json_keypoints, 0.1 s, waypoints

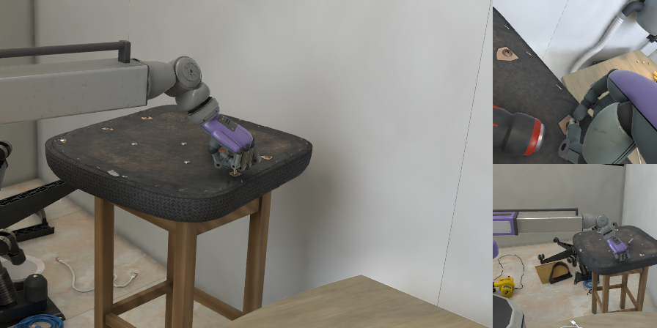R 554 729 203, -1 14 -99, 100 8 0, 0, tips 18 36 103, 19 58 103, 7 33 78, -8 29 71, -17 31 62. Camera 964 -712 783, -24 90 -35, 96 28 7
{"arm": {"points": [555.3, 712.5, 322.1, 543.9, 728.3, 203.2, 563.9, 729.8, 203.2], "thumb": [18.5, 36.4, 103.2], "index": [19.4, 58.3, 102.7], "middle": [6.5, 33.2, 78.4], "ring": [-8.2, 29.5, 71.0], "little": [-16.8, 30.8, 62.1]}}

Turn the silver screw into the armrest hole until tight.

{"arm": {"points": [556.2, 727.5, 323.8, 548.2, 721.4, 203.9, 562.5, 735.3, 203.8], "thumb": [18.5, 32.0, 103.7], "index": [18.4, 62.8, 103.7], "middle": [6.5, 33.1, 78.3], "ring": [-8.4, 29.4, 71.0], "little": [-16.5, 31.5, 63.0]}}
